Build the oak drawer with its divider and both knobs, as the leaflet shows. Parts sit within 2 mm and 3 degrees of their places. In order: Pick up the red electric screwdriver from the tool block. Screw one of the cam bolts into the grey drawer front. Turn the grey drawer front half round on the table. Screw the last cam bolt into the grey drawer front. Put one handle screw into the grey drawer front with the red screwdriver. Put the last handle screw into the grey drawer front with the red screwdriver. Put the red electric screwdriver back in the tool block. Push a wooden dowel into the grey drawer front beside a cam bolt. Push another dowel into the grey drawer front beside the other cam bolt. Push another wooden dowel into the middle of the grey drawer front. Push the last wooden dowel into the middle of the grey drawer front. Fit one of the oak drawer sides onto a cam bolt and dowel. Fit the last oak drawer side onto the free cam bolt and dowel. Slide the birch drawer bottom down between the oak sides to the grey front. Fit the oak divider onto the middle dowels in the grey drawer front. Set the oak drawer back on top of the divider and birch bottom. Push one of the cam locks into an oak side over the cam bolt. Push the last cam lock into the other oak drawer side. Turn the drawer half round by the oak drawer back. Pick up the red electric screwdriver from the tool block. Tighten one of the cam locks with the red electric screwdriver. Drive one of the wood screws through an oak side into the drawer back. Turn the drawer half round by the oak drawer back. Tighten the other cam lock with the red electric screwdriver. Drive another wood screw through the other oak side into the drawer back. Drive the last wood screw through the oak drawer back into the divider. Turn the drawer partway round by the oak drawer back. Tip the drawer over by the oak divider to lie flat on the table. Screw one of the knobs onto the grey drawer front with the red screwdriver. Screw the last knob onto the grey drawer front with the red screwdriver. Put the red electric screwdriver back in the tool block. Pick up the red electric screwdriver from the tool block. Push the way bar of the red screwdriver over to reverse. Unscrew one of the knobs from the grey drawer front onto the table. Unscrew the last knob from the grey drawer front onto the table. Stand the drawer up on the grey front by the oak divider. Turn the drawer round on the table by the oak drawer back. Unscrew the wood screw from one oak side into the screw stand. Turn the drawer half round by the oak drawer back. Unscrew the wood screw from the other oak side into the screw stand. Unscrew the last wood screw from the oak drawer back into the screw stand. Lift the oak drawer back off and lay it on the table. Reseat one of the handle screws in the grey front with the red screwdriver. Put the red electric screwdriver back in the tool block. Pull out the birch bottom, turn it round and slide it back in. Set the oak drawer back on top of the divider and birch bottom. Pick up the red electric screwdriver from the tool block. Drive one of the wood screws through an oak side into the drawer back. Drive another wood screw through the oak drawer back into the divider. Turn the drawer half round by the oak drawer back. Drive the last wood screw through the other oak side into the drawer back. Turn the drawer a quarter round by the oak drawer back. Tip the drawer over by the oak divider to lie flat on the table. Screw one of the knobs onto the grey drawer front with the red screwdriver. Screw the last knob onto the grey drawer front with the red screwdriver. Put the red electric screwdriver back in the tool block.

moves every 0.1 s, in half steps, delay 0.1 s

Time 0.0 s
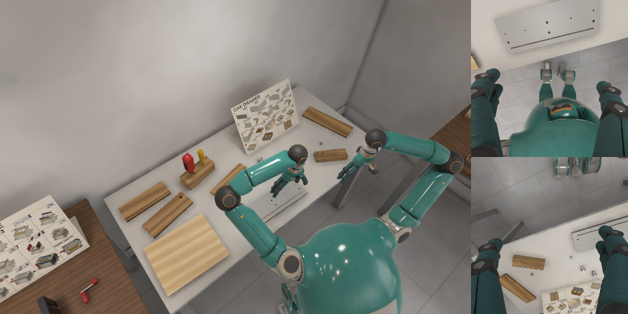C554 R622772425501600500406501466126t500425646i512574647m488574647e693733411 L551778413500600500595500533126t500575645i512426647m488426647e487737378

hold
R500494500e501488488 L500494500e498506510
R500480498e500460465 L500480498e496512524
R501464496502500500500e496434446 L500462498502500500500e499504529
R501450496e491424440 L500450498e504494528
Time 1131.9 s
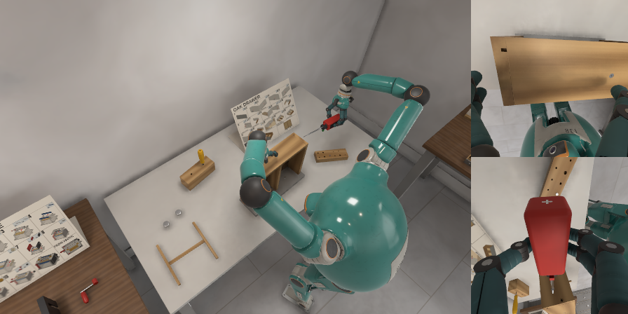C554 R620788517484594470548481414035t500474645i512526646m488526646e681716482 L522777439512598513575483563126t500590635i512409636m488409636e509699361

R528522486460544485500 L452468433507498504500e476502410
R526516487463544483500 L441488418509498504500e466518391
R524514487463544483500 L437496411511498507500e463534385
R524512487461544483500 L435498409511498507500
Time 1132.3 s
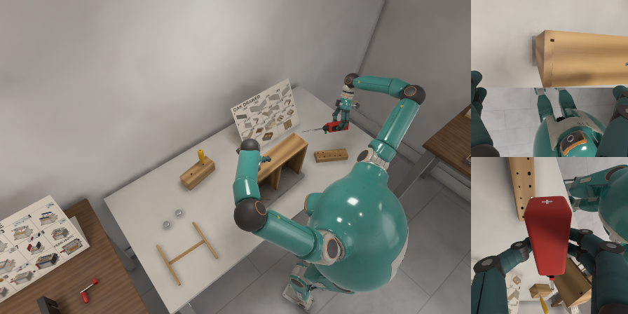C554 R626792514481586452519455413035t500474645i512526646m488526646e679719486 L513771427509598518575481563126t500592635i512409636m488409636e504699343

R523508489461544483500 L437500409511498507500e480548384
R521504490461544481500 L437500409509498506500e488554386
R517502490462544479500 L435498409509498506500
R515502489461544481500 L433498408511498507500
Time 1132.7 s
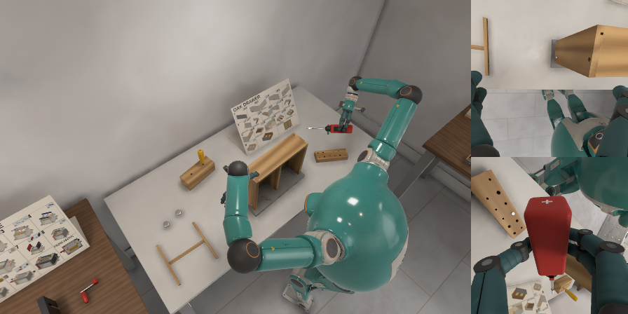C554 R630794512472572437485431429035t500474645i512526646m488526646e678721489 L499771408504596526575480563126t500592635i512409636m488409636e500709317

R515500489461544481500 L434500406510496509500
R514498491462544479500 L434500406510496509500
R512496493462544479500 L437500411509498506500
R510496492461542481500 L445500421507498506500
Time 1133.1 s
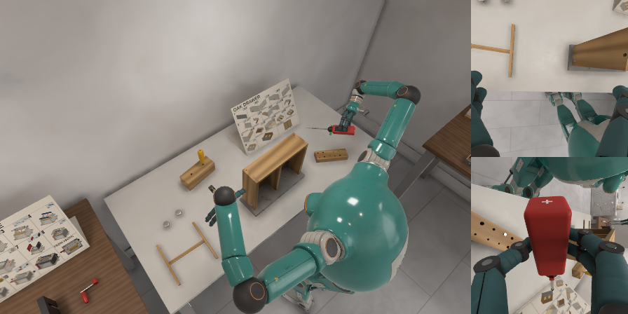C554 R633794509458556429451419466035t500474645i512526646m488526646e678723490 L483770385498593535575478562126t500592635i512409636m488409636e503722295

R510494492461542481500 L460500443505498503500
R512494494461544481500 L477500468503500503500
R512494494461544481500 L489498485501500502500
R510494494461542481500m500464483
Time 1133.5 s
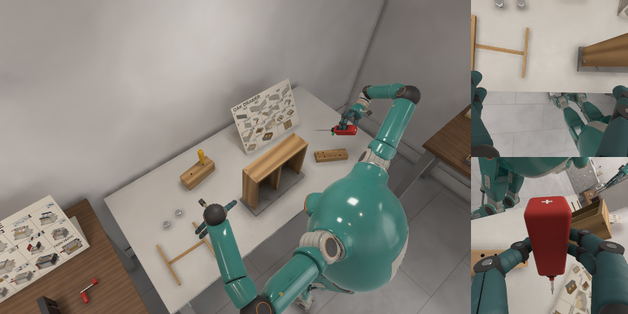C554 R635792508441542431436424508035t500474645i512526646m488526646e678723490 L475770375495592539575478562126t500592635i512409636m488409636e508730285

R510492494461542481500
R512492494461542483500 L500500502
R514494493459544482500
R517494496459546482500
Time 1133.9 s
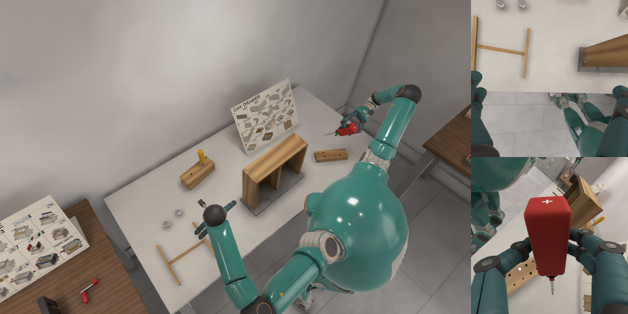C554 R637791507426532441436442550035t500474645i512526646m488526646e677720489 L475770375495592539575478562126t500592635i512409636m488409636e508731285

R519494496460546485500
R520494494462544485500e499482485
R522494495462544487500
R526494496462546489500
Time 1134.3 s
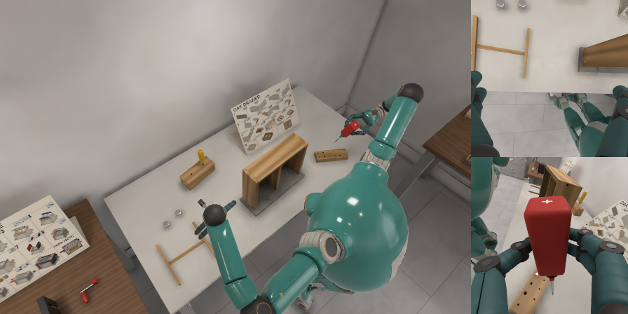C554 R640789507412527461454469583035t500474645i512526646m488526646e676716486 L475770375495592539575478562126t500592635i512409636m488409636e508731285

R530494497463544489500
R528494496467540490500
R521496497477530493500
R513498497485518494500
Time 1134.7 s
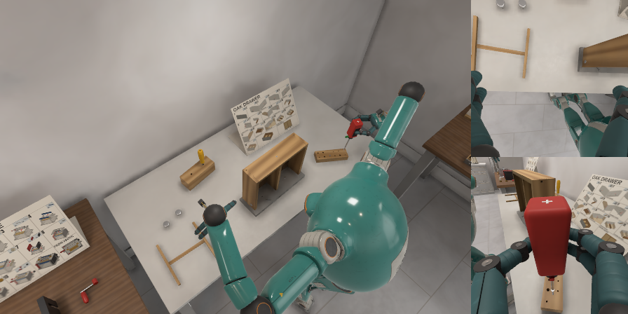C554 R646788507405526483481495598035t500474645i512526646m488526646e675713484 L475770375495592539575478562126t500592635i512409636m488409636e508731285

R506498499492508498500
hold
hold
hold
R500510500
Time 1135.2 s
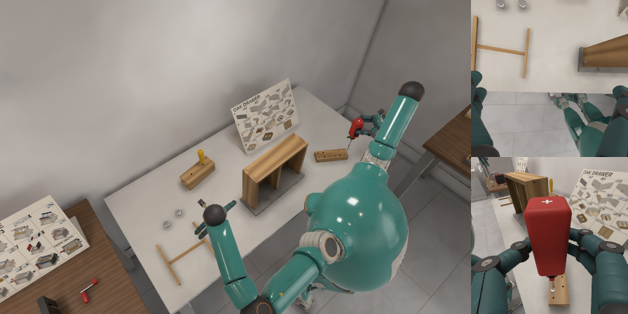C554 R647788507404526488487500599035t500474645i512526646m488526646e674712484 L475770375495592539575478562126t500592635i512409636m488409636e508731285

R500518500
R500522500
R500520500
hold
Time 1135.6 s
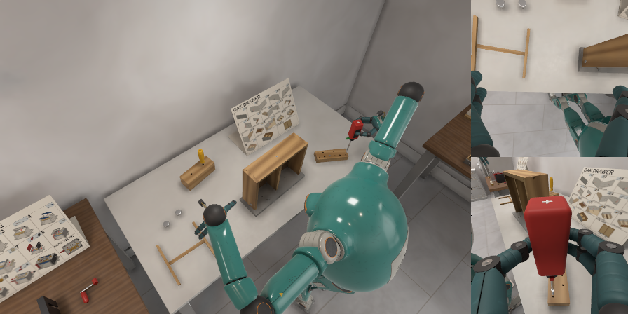C554 R647792507404526487487500599035t500474645i512526646m488526646e675714485 L475770375495592539575478562126t500592635i512409636m488409636e508731285

R500502500
hold
hold
R502500499
hold
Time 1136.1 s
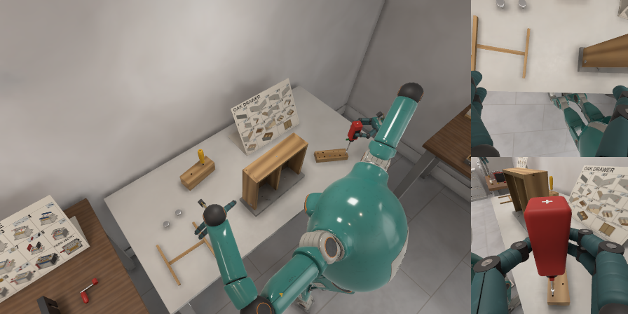C554 R647793507404526487487500599035t500474645i512526646m488526646e675715486 L475770375495592539575478562126t500592635i512409636m488409636e508731285

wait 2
R500500500
R500504500
R500508500
R500508500
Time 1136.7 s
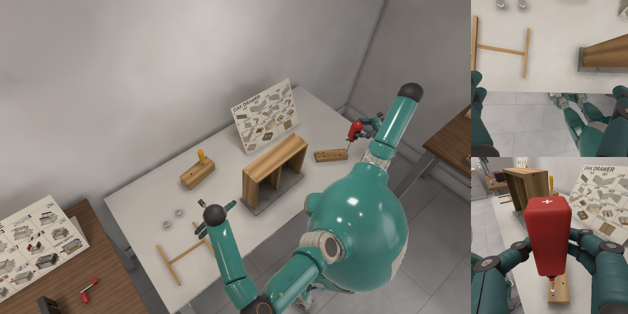C554 R648794507404526487487500599035t500474645i512526646m488526646e675716486 L475770375495592539575478562126t500592635i512409636m488409636e508731285

R500508500
R500510498
R500510498
R500510500
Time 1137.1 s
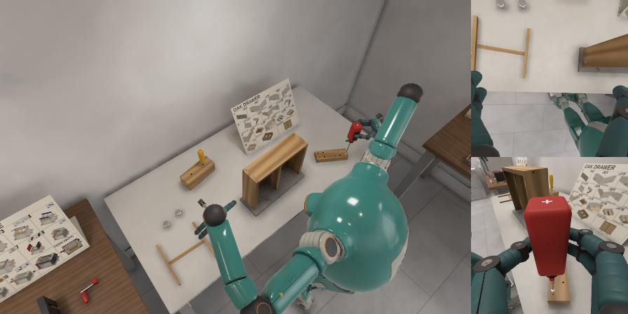C554 R648796507404526487487500599035t500474645i512526646m488526646e676717487 L475770375495592539575478562126t500592635i512409636m488409636e508731285

R500510500
R500508500
R500508500
R500508500
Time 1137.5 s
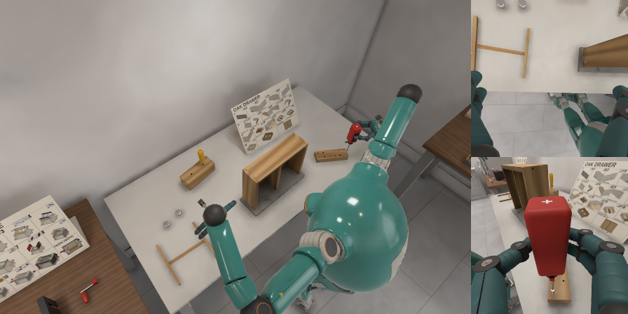C554 R648798507404526487487500599035t500474645i512526646m488526646e677719488 L475770375495592539575478562126t500592635i512409636m488409636e508731285

R500506500
hold
hold
hold
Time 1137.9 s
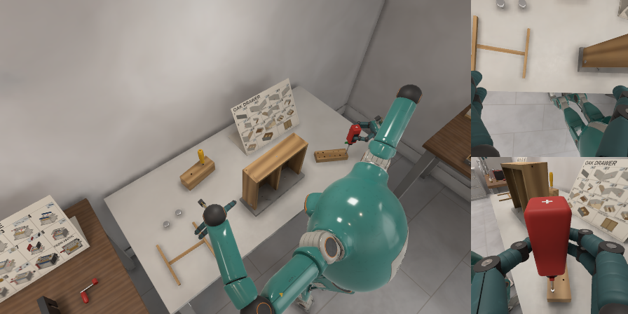C554 R648800507404526487487500599035t500474645i512526646m488526646e677720489 L475770375495592539575478562126t500592635i512409636m488409636e508731285

R502498499
R506496499
R508496500
R508496500
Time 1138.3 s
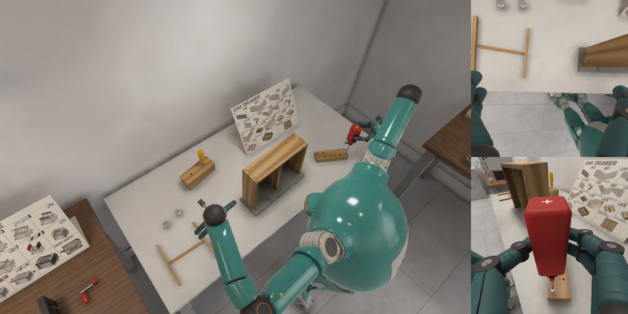C554 R648800507404526487487500599035t500474645i512526646m488526646e677720489 L475770375495592539575478562126t500592635i512409636m488409636e508731285

R510496500
R510492502
R510478502
R512462501
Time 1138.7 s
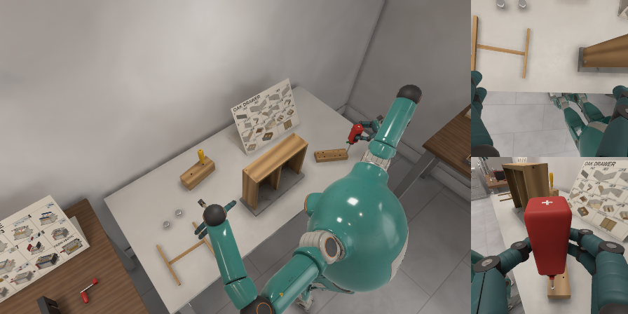C554 R650799507404526487487500599035t500474645i512526646m488526646e677720489 L475770375495592539575478562126t500592635i512409636m488409636e508731285

R512452501
R510452500
R506470501
R502488500
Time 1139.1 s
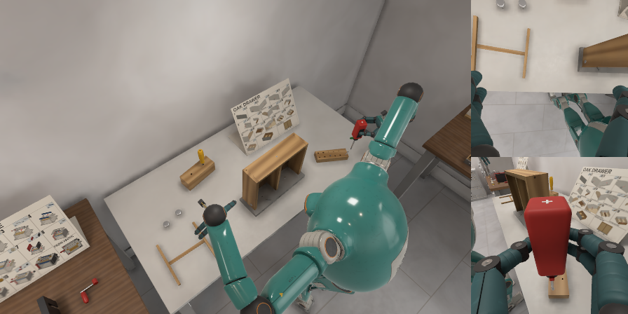C554 R652791507404526487487500599035t500474645i512526646m488526646e675715486 L475770375495592539575478562126t500592635i512409636m488409636e508731285

hold
hold
R490496498505496503500
R481492495513488505500
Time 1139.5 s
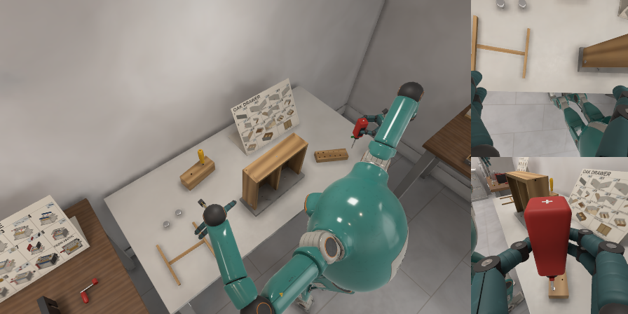C554 R653789507404526487487500599035t500474645i512526646m488526646e675714485 L475770375495592539575478562126t500592635i512409636m488409636e508731285

R467486490526478510500
R454482485535470516500
R442480482541464520500
R440478484544460521500
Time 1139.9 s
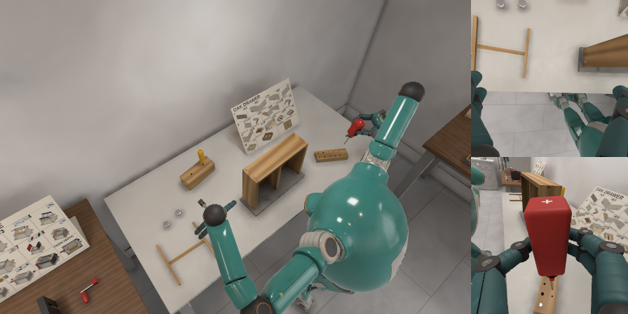C554 R644785504406521475471477593035t500474645i512526646m488526646e675713484 L475770375495592539575478562126t500592635i512409636m488409636e508731285

R440476484546462523500
R442474482547462525500
R445474481547464527500e513498487
R449474482545466529500
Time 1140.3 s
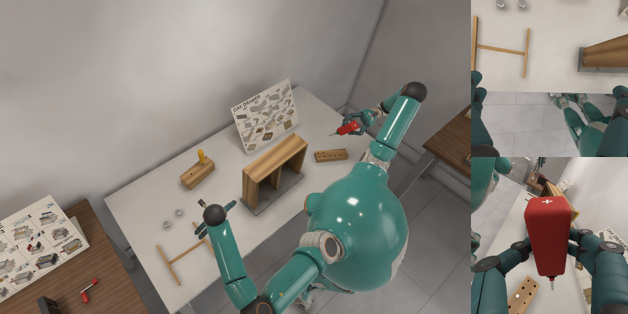C554 R633781501411518458455446571035t500474645i512526646m488526646e675711482 L475770375495592539575478562126t500592635i512409636m488409636e508731285

R449472482544468531500
R451472482544468531500
R451474482544468531500
R450474484544470533500
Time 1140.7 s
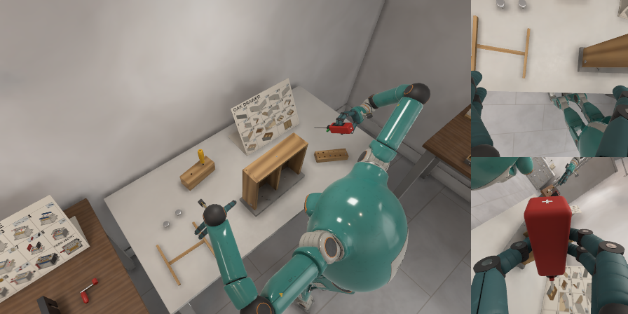C554 R622775496420517442456418536035t500474645i512526646m488526646e678711480 L475770375495592539575478562126t500592635i512409636m488409636e508731285

R450474484543470537500
R454476485543470537500
R456476486542472539500
R455474483542472539500
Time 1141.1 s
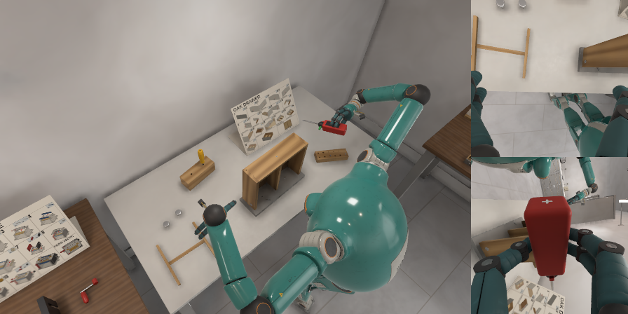C554 R611770492432519429479402494035t500474645i512526646m488526646e680714481 L475770375495592539575478562126t500592635i512409636m488409636e508731285

R456476486540472538500
R456478486540474538500
R458480488540474540500
R456478486539472542500
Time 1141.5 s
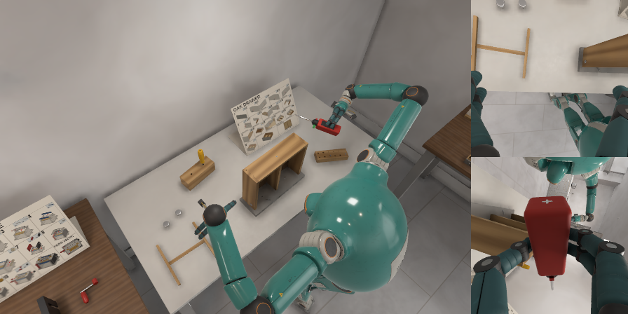C554 R603766489440523423507406466035t500474645i512526646m488526646e681718484 L475770375495592539575478562126t500592635i512409636m488409636e508731285

R456478488539474544500
R458480488539474546500
R458480488539474546500
R458480488539474544500
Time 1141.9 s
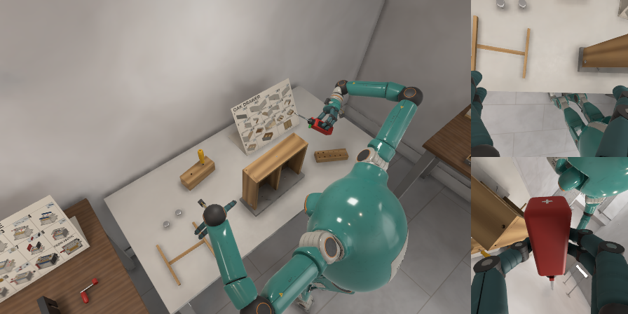C554 R593761485449529419549432445035t500474645i512526646m488526646e680723489 L475770375495592539575478562126t500592635i512409636m488409636e508731285

R460482488537476544500
R459482490535476543500
R459482490535476543500
R457482490537476546500
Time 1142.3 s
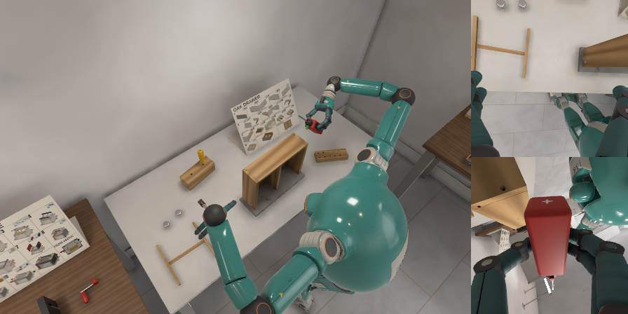C554 R584757483454537419576469443035t500474645i512526646m488526646e677730495 L475770375495592539575478562126t500592635i512409636m488409636e508731285

R460482488536476547500
R460482488536474547500
R460482488535476545500
R459482490533476545500
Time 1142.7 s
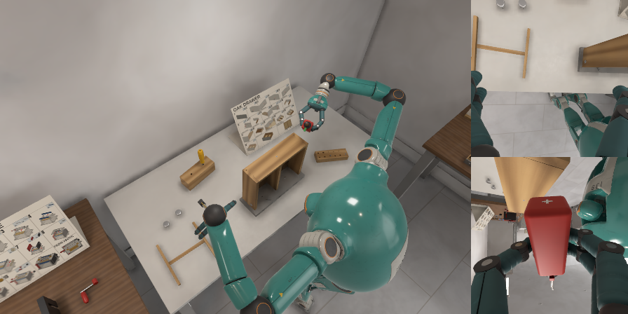C554 R575754481456543421589513457035t500474645i512526646m488526646e671736500 L475770375495592539575478562126t500592635i512409636m488409636e508731285

R462480489535476545500
R462480487534476547500t500542476m500463482e472512516
R462480487534476547500
R462478487536476549500
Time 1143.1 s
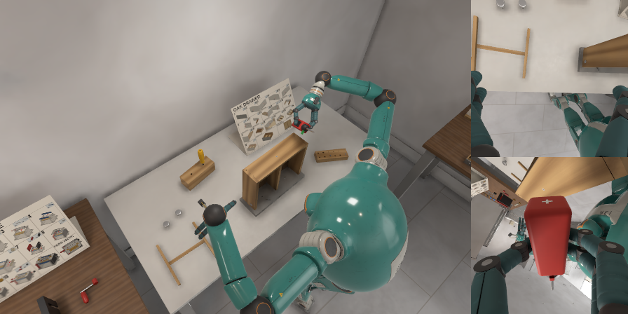C554 R567750478454547425584551481035t500474644i512526646m488526646e665740505 L475770375495592539575478562126t500592635i512409636m488409636e508731285

R462478487536476549500
R464478487536478547500
R466478488534478547500
R466478486534478547500
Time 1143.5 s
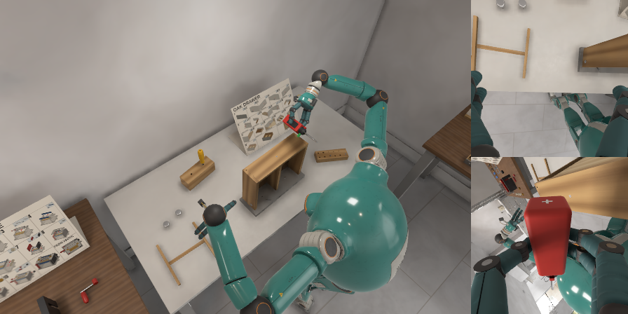C554 R558746476449550430560579513035t500474644i512526646m488526646e658744508 L475770375495592539575478562126t500592635i512409636m488409636e508731285

R469476484534478547500
R471472483536480547500
R474470481536480547500
R474472480536480549500
